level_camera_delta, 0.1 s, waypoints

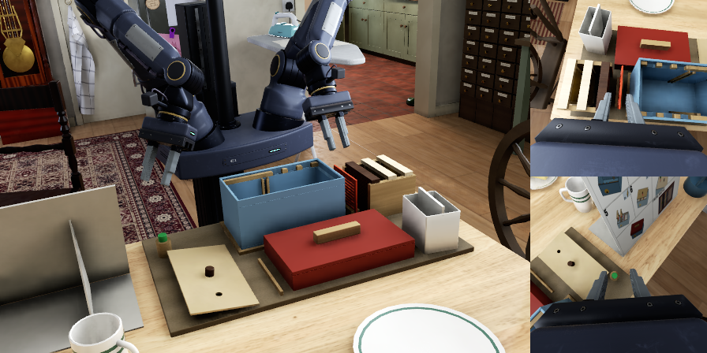R -259 415 1024, -31 83 -46, -90 -10 42, 40. L 145 430 1200, 20 83 -52, -94 0 -35, 26. Camera 1364, -3 39 92, 100 7 0

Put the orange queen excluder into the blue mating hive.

R499500500 L504530477
